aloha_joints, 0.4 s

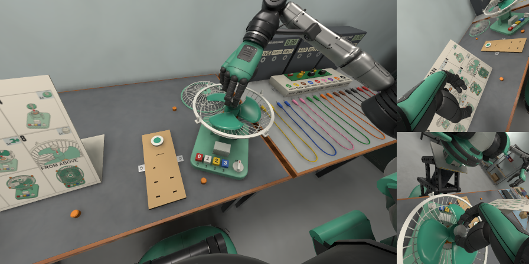R joints 87 60 -62 96 124 -105 -84, 434 -239 191, 2 2 -100, -62 79 0, 23, tips 15 27 124, 24 64 125, 6 65 126, -10 42 58, -22 41 53. L joints 86 130 -58 131 129 -67 -31, 303 390 245, 0 0 -100, -83 55 0, 39, tips 15 -20 124, 24 -74 125, 6 -74 125, -10 -40 66, -21 -39 59. Torso joints 203. Base. Camera 155 -25 445, 59 -23 -78, -30 -95 5
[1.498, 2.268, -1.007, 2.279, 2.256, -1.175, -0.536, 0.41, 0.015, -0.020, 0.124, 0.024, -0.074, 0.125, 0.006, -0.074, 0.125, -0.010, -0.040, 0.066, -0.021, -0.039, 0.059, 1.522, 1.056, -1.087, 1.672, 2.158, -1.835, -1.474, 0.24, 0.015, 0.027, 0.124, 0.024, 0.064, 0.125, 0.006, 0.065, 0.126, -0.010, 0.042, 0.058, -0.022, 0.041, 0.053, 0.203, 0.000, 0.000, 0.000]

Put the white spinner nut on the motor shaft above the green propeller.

[1.498, 2.268, -1.008, 2.279, 2.256, -1.175, -0.537, 0.40, 0.015, -0.020, 0.124, 0.024, -0.074, 0.125, 0.006, -0.074, 0.125, -0.010, -0.040, 0.066, -0.021, -0.040, 0.059, 1.442, 1.372, -1.032, 2.002, 2.029, -1.308, -0.742, 0.07, 0.016, 0.036, 0.122, 0.024, 0.061, 0.124, 0.006, 0.060, 0.124, -0.010, 0.042, 0.059, -0.022, 0.041, 0.053, 0.203, 0.000, 0.000, 0.000]
